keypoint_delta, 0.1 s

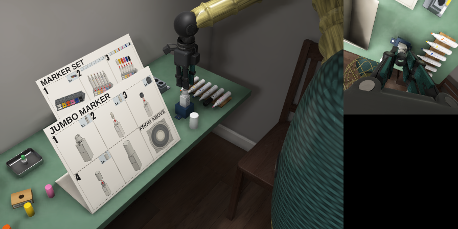R 50 774 1078, 1 100 0, 55 0 84, 23. Camera 933, 0 66 75, 100 0 0

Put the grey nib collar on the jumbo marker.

R501517501511499519486499480
